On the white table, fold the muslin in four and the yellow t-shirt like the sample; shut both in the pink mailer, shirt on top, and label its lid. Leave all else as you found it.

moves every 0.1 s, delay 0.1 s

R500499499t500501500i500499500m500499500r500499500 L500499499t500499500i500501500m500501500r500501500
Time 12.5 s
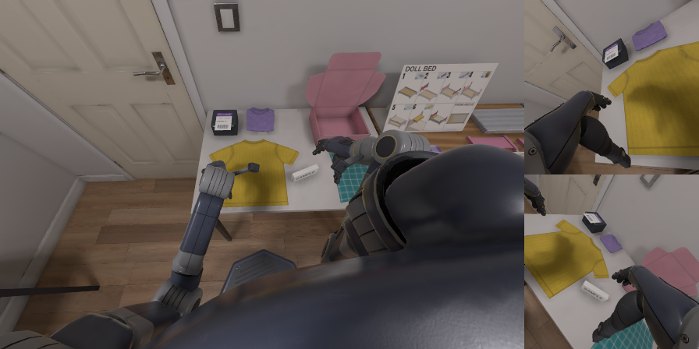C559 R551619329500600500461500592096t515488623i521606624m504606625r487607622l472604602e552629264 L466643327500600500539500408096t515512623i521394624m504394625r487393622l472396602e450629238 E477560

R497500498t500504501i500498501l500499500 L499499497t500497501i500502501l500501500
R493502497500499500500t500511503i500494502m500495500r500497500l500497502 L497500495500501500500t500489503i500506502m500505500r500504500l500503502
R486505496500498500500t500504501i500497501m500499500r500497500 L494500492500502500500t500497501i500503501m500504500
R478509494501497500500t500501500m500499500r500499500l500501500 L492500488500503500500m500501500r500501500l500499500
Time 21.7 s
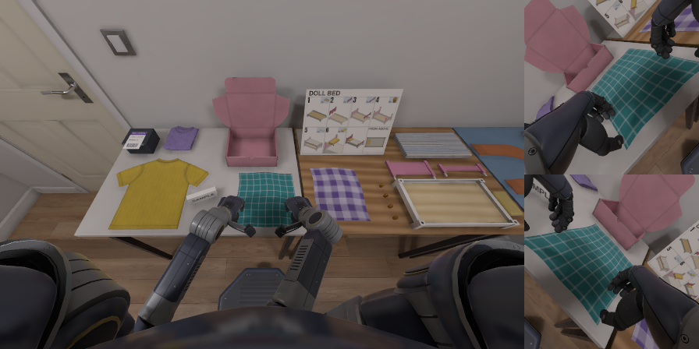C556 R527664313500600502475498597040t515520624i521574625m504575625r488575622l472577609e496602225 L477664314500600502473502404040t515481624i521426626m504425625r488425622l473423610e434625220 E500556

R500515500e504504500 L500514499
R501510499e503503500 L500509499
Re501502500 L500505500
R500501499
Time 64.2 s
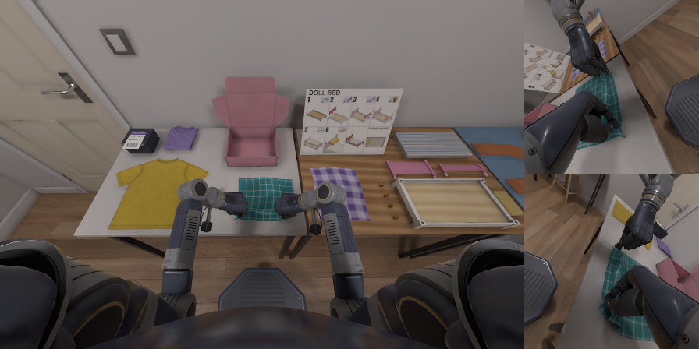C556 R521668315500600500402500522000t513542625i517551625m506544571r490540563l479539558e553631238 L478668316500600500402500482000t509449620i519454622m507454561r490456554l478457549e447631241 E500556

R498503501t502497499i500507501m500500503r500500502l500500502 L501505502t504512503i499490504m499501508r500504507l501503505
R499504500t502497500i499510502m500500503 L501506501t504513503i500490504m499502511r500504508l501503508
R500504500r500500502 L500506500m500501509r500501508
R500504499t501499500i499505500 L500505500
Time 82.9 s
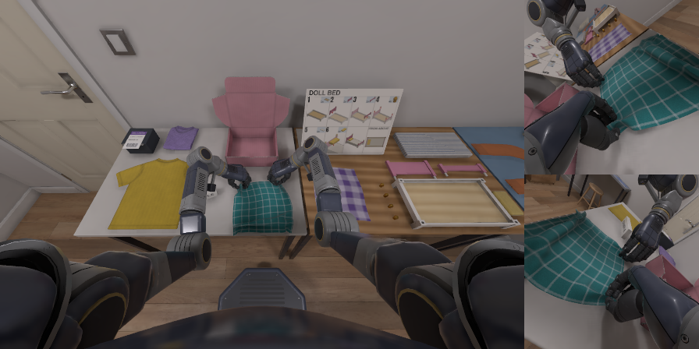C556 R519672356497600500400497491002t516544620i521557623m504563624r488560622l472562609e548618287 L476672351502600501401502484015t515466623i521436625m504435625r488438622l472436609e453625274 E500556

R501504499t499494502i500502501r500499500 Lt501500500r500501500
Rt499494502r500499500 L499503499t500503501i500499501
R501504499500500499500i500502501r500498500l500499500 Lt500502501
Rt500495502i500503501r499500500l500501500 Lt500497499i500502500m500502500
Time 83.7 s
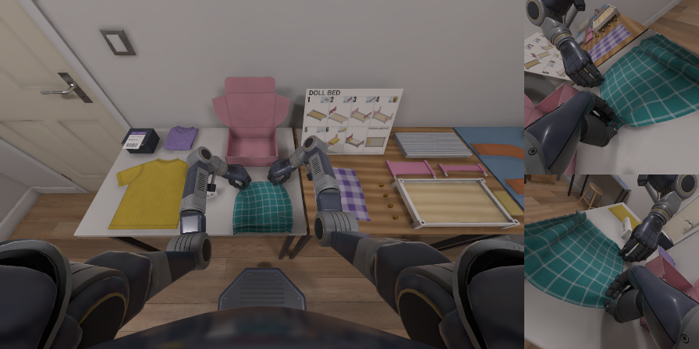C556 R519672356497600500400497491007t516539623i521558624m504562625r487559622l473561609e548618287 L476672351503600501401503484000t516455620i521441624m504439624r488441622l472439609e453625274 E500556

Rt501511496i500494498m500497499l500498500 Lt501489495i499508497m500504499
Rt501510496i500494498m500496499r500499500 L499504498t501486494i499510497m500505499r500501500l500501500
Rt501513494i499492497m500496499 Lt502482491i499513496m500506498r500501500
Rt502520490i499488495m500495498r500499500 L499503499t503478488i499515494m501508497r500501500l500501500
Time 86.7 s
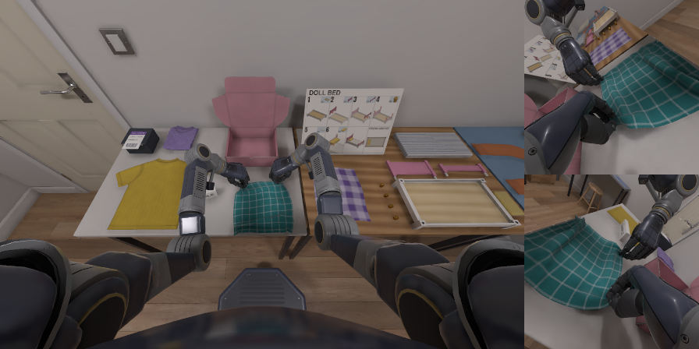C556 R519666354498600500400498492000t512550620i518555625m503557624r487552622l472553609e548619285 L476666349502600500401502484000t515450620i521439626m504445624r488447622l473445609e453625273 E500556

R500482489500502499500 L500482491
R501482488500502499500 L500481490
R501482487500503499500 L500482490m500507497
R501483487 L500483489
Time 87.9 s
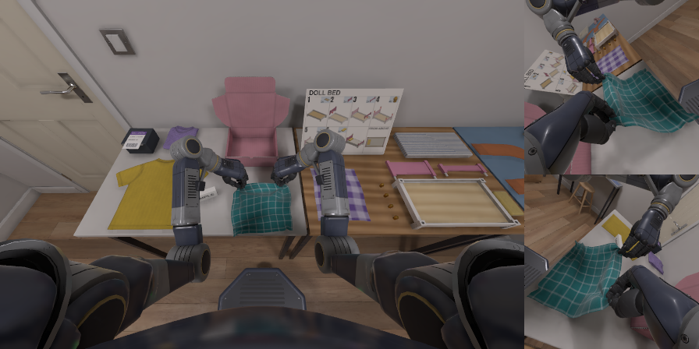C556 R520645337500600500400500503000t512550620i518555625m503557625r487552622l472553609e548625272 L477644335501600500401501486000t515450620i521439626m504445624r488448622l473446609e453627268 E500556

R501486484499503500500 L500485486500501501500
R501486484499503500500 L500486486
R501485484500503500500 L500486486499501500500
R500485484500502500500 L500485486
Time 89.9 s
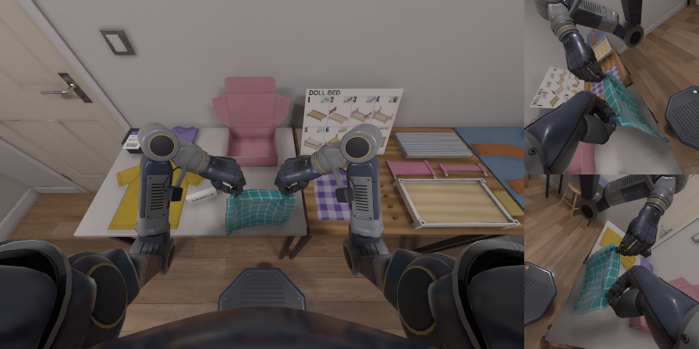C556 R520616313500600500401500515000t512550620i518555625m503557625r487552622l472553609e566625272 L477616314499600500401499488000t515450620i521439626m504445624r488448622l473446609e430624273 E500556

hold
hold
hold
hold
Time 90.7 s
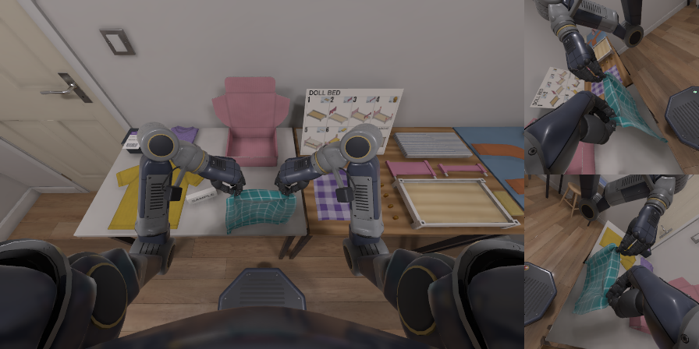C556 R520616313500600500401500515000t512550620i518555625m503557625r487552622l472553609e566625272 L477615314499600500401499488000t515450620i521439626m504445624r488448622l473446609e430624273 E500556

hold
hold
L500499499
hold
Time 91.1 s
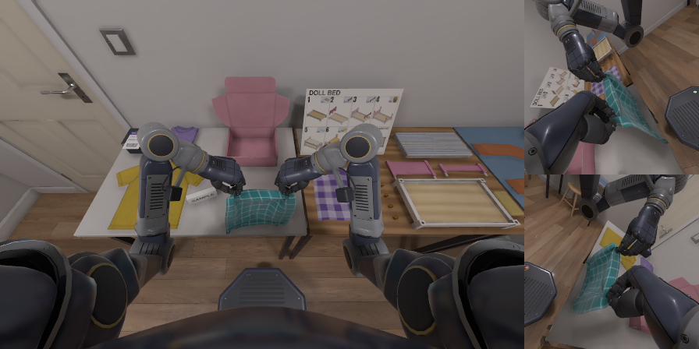C556 R520616313500600500401500515000t512550620i518555625m503557625r487552622l472553609e566625272 L477615314499600500401499488000t515450620i521439626m504445624r488448622l473446609e430624273 E500556

hold
hold
hold
hold
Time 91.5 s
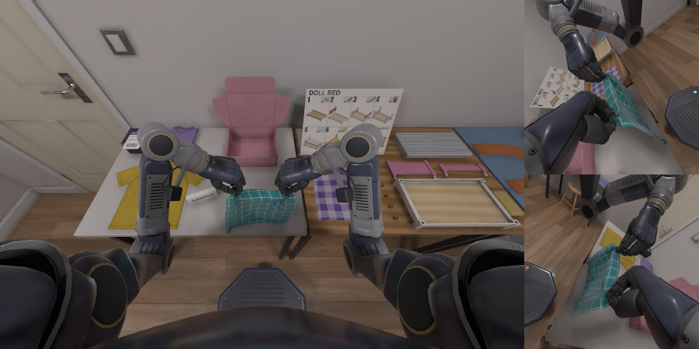C556 R520616313500600500401500515000t512550620i518555625m503557625r487552622l472553609e566625272 L477615314499600500401499488000t515450620i521439626m504445624r488448622l473446609e430624273 E500556

hold
hold
hold
hold
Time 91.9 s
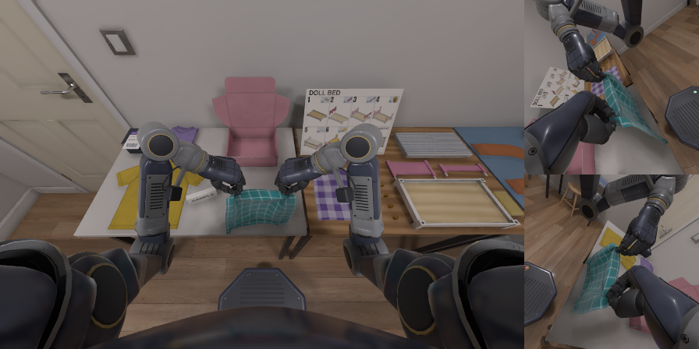C556 R520616313500600500401500515000t512550620i518555625m503557625r487552622l472553609e566625272 L477615314499600500401499488000t515450620i521439626m504445624r488448622l473446609e430624273 E500556

hold
R500500501 L500501501
R500501503e505499501 L500502503e495499501
R501503507e508498502 L500503506e492498502
R501505510e508497502 L500505510e492497502
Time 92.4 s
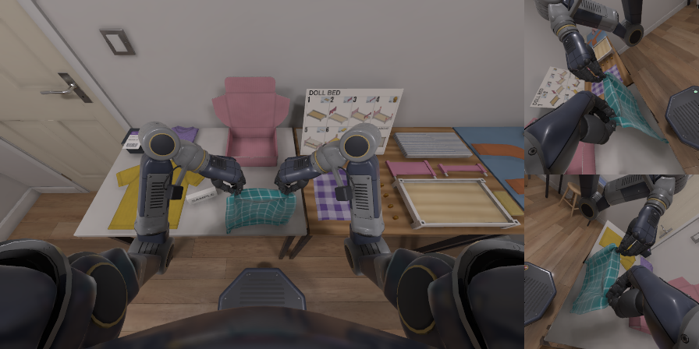C556 R520616315500600500401500515000t512550620i518555625m503557625r487552622l472553609e567624272 L477616315499600500401499488000t515450620i521439626m504445624r488448622l473446609e429623273 E500556

R501508514501501500500e509497502 L501508514501499499500e491496502
R501509516e511496503 L501509516e490496503
R502510517e508497504 L500510517e493496504
R502511517 L500511517
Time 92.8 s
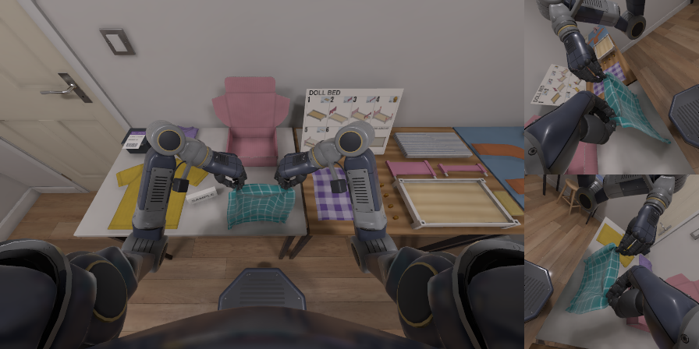C556 R521620321501600500401500515000t512550620i518555625m503557625r487552622l472553609e571623273 L478620322500600500401500487000t515450620i521439626m504445624r488448622l473446609e425622274 E500556

R501512516 L500513516
R501512516 L500513516
R501513516 L500513516
R501513516 L500513516
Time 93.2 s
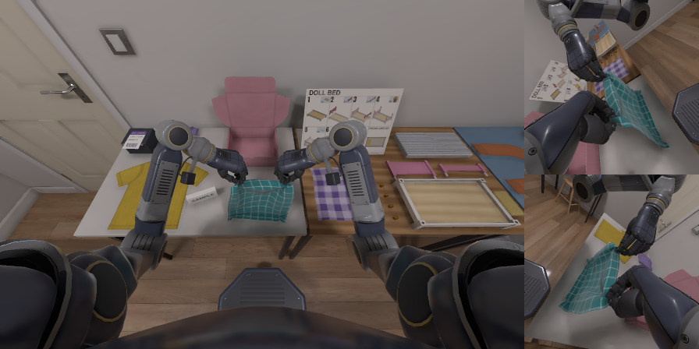C556 R521625329500600500401500515000t512550620i518556625m503557625r487552622l472553609e572622274 L478625329500600500401500487000t515450620i521439626m504445624r488448622l473446609e425621275 E500556

R501513515 L500513516
R501513515 L500513516
R501514516 L500514515
R501514516 L500514515
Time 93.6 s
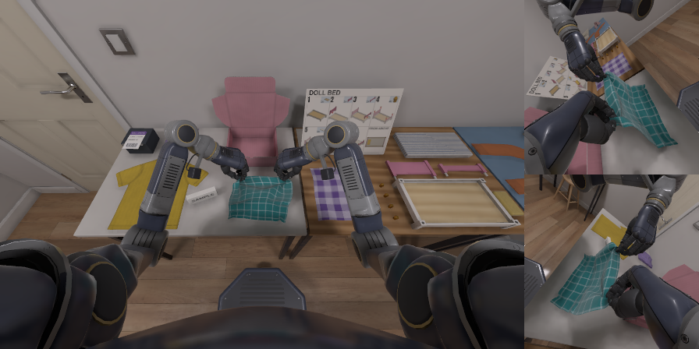C556 R521632336500600500401500515000t512550620i518556625m503557625r487552622l472553609e572621276 L478631337500600500401500487000t515450620i521439626m504445624r488448622l473446609e425620277 E500556

R501513515 L500513516
R501512516 L499513516
R501513516 L499513516
R501513515 L500513515
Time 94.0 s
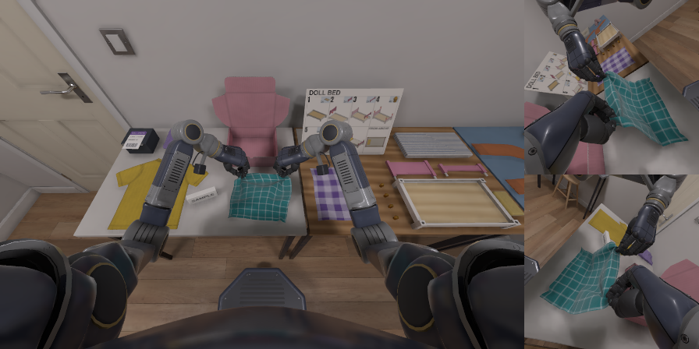C556 R521638343500600500401500515000t512550620i518556625m503557625r487552622l472553609e572620278 L478638344500600500401500487000t515450620i521439626m504445624r488448622l473446609e425619280 E500556

R501513515 L500513515
R501513516 L500513516
R501514515 L500514515
R501513515 L499513514
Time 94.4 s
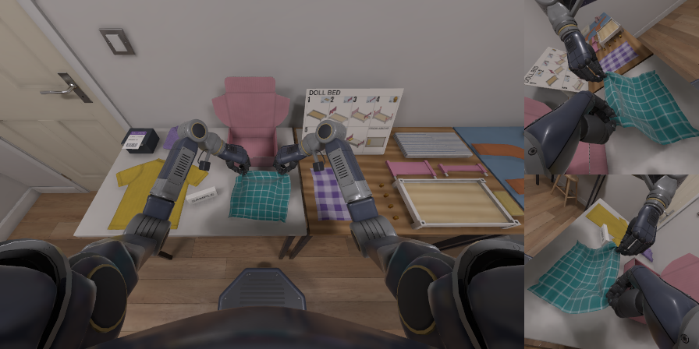C556 R522644351500600500401500515000t512550620i518556625m503557625r487552622l472553609e572618282 L478644351500600500401500487000t515450620i521439626m504445624r488448622l473446609e426617283 E500556

R501511512 L499511512
R501508509 L499509510
R501505507 L499506507
R501503504 L500503504
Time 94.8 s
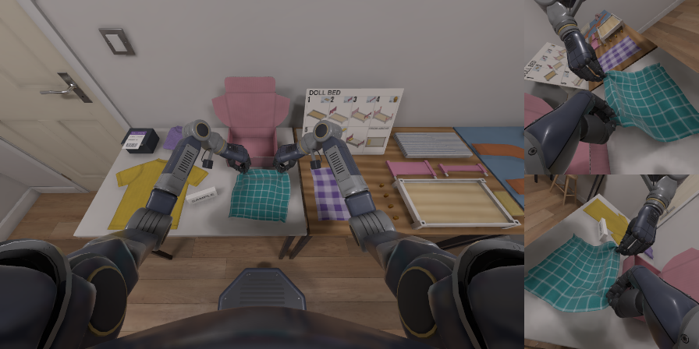C556 R522649356500600500401500515000t512550620i518556625m503557625r487552622l472553609e571616284 L478649356500600500401500487000t515450619i521439626m504445624r488448622l473446609e427615286 E500556

hold
hold
hold
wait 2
R500499498 L499499497
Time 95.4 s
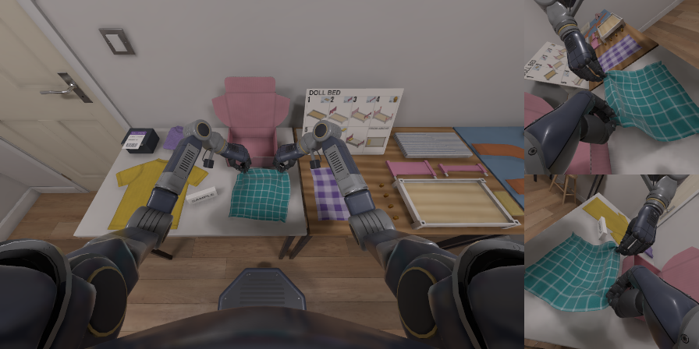C556 R522649357500600500401500515000t512550620i518556625m503557625r487552622l472553609e571616285 L478649357500600500401500487000t515450619i521439626m504445624r488448622l473446609e427615287 E500556

R500499496501500500500 L499499496502500500500
R500498492503500500500 L498498493503501501500
R499497489505500499500 L498498490504501501500
R499497486506500499500 L498498487506501501500
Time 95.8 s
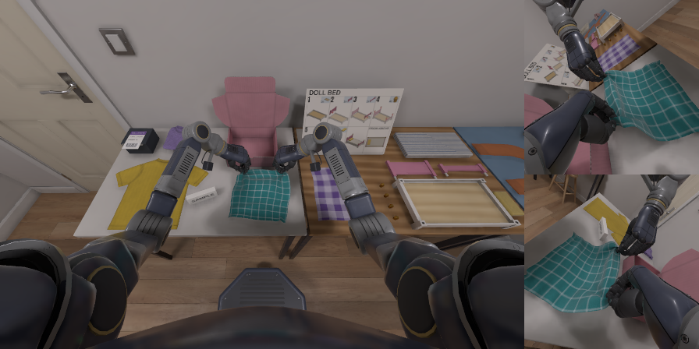C556 R522649355500600503401500515000t512550620i518556625m503557625r487552622l472553609e571617283 L478649356500600503401500488000t515450619i521439626m504445624r488448622l473446609e427616285 E500556

R499498483507500499500 L498498486508501501500
R499498482508501499500 L497498484509501501500
R498498482509501498500m501490496 L497498484509501501500
R498499482509500498500 L498499484508501502500
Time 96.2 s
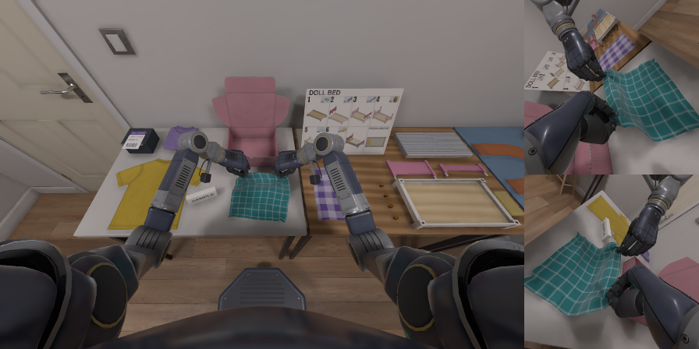C556 R521648349502599514401499516000t512550620i518556625m503558625r487552622l472553609e570622274 L477648350499599515401501489000t515450619i521439626m504445624r488448622l473446609e427621276 E500556

R499500482508500499500 L498499485508501502500
R499500483508500499500 L498500485509502501500
R499500484509500498500i502480491 L497500486509502501500
R498501484509500498500 L497501486509501501500
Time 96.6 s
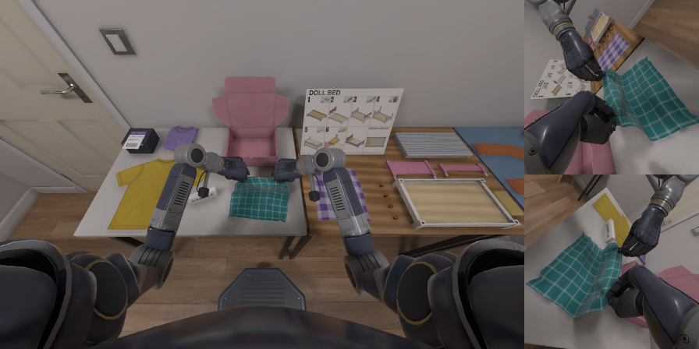C556 R520648342504596527401499515000t512550620i518556625m503558625r487552622l472553609e566627262 L476648345498596528400500492000t515450619i521439626m504445624r488448622l473446609e429626266 E500556

R499502484509500498500 L498502486509501501500
R499503485509500498500r500499500 L498504486509502501500
R499504485509500499500 L498504487509502501500
R498505485509500499500 L498505487508502501500
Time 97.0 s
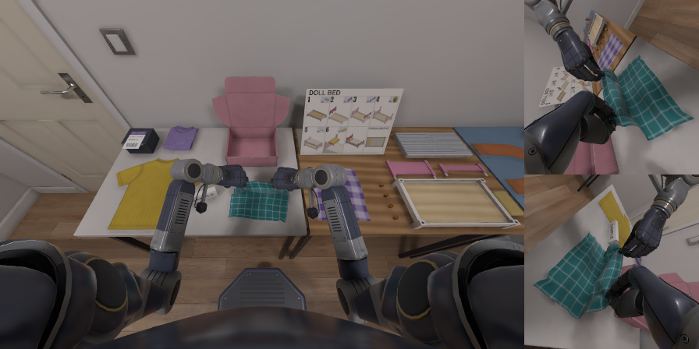C556 R519650337506592540401500515000t512550620i518556625m503558625r487551622l472553609e559631249 L476650340498591541400500494000t515450619i521439626m504445624r488448622l473446609e436630253 E500556

R499506486509501498500 L497505487508502501500
R499506487509501498500 L497506488509502500500
R499506487509500499500 L498507488509501500500
R499507488509500499500 L499507489509501501500
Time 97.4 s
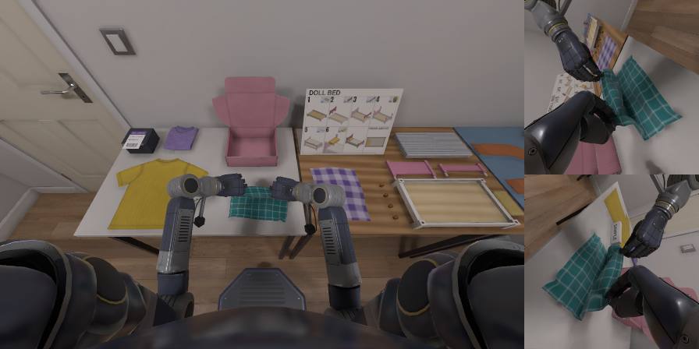C556 R518652331508585552401499515000t512550620i518556625m503558625r487551622l472553609e549630234 L475652335499585553400501497000t515450619i521439626m504445624r488448622l473446609e446631241 E500556

R499508488509500498500 L498507489508501501500
R498510488508500498500 L498509490508501500500
R498511489508500498500 L498511490508501500500
R499512489508500499500 L498513489508501501500
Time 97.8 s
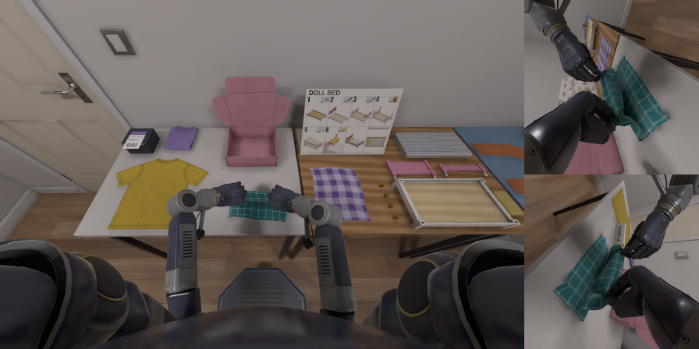C556 R518656327509578562401500515000t512550620i518556625m503558625r487551622l472553609e539626221 L474656332500578563400501499000t515450619i521439626m504445624r488448622l473446609e459629230 E500556

R499513489508500499500 L498513490509501501500
R499514490508501499500e501490479 L498514490508501501500e521490486
R499514491507501499500 L498514491507501500500
R500513493506500499500 L499512493506501500500
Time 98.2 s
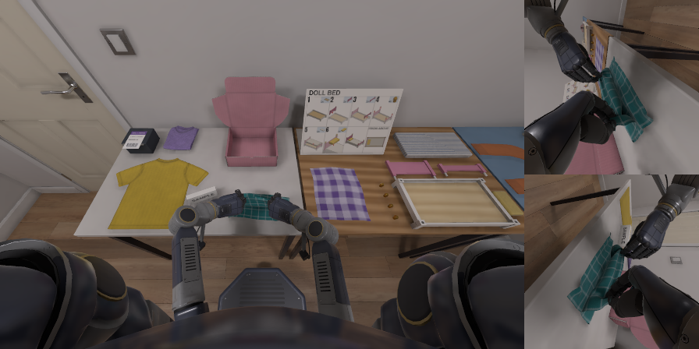C556 R517661323511570571401500515000t512550620i518556625m503558625r487551622l472553609e536621211 L474661328500570572400500500000t515450619i521439626m504445624r488448622l473446609e468625223 E500556

R500510495505500499500 L499511495505501500500
R500507496504500499500 L499507497504500500500
R500504497 L499504498
R500502499 L499502499501500500500
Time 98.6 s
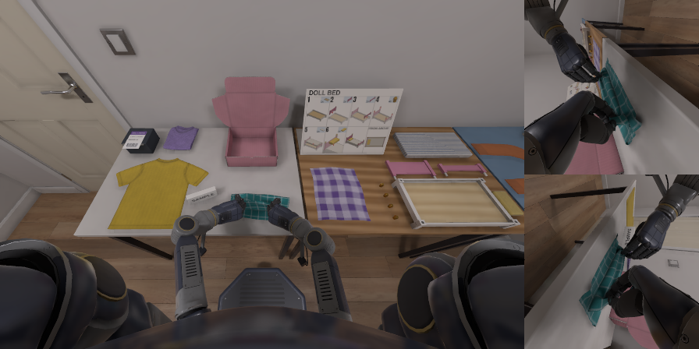C556 R517665321511565575401500515000t512550620i518556625m503558625r487551622l472553609e537619206 L473665326501565576400500501000t515450619i521439626m504445624r488448622l473446609e472622220 E500556

hold
hold
hold
hold
Re505501499
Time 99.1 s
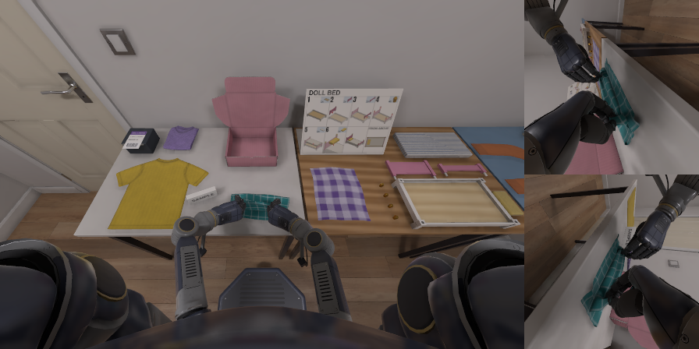C556 R517666321511565575401500515000t512550620i518556625m503558625r487551622l472553609e537619206 L473666326501564577400500501000t515450619i521439626m504445624r488448622l473446609e472622220 E500556

Re516502499
Re523504500
Re525504501
Re524504501
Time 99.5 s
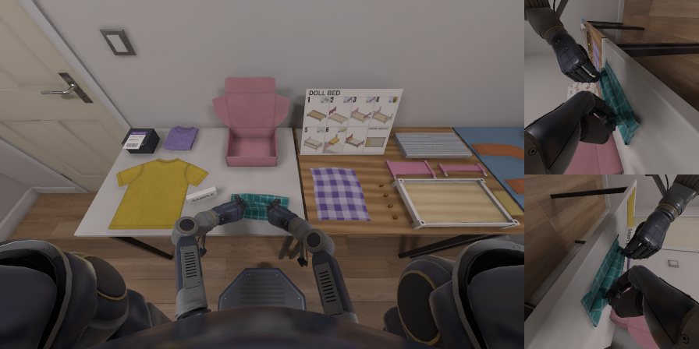C556 R517666321511565575401500515000t512550620i518556625m503558625r487551622l472553609e543620206 L473666326501564577400500501000t515450619i521439626m504445624r488448622l473446609e472622220 E500556

Re523503502
Re522502503
Re521501503
Re520501504
